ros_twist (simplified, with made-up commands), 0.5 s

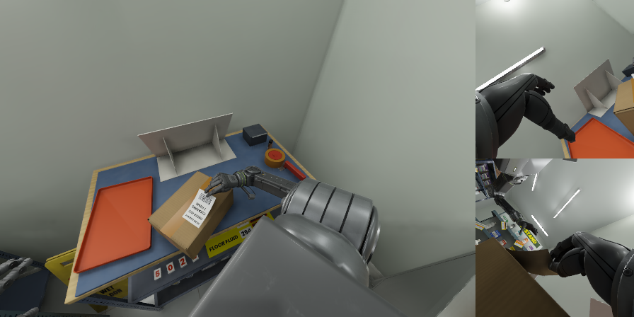R 389 -249 1016, 46 83 -32, -6 39 92, 0, tips 12 37 103, 20 46 104, 5 48 104, -9 36 47, -19 35 43. L 428 149 1142, 50 -60 -63, -42 47 -78, 81, tips 13 11 103, 18 -89 104, 3 -90 105, -11 -90 102, -24 -88 86. Base. Head -51 45. Camera 103 -63 1521, 44 -55 -71, -78 -63 0

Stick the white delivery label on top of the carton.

right_twist: {linear: {x: 0.003, y: -0.005, z: -0.027}, angular: {x: -0.30, y: 0.12, z: 0.04}}
right_gripper: {position: 0.000}
right_thumb: {thumb_x: 0.002, thumb_y: -0.015, thumb_z: 0.005}
right_index: {index_x: 0.002, index_y: 0.009, index_z: 0.003}
right_middle: {middle_x: 0.000, middle_y: 0.008, middle_z: 0.003}
right_ring: {ring_x: 0.000, ring_y: 0.000, ring_z: 0.000}
right_little: {little_x: 0.000, little_y: 0.000, little_z: 0.000}
left_twist: {linear: {x: 0.000, y: 0.000, z: 0.000}, angular: {x: 0.00, y: 0.00, z: 0.00}}
left_gripper: {position: 0.080}
left_thumb: {thumb_x: 0.000, thumb_y: 0.000, thumb_z: 0.000}
left_index: {index_x: 0.000, index_y: 0.000, index_z: 0.000}
left_middle: {middle_x: 0.000, middle_y: 0.000, middle_z: 0.000}
left_ring: {ring_x: 0.000, ring_y: 0.000, ring_z: 0.000}
left_little: {little_x: 0.000, little_y: 0.000, little_z: 0.000}
cmd_vel: {linear: {x: 0.000, y: 0.000}, angular: {z: 0.000}}
head: {pan: 0.00, tilt: 0.00}
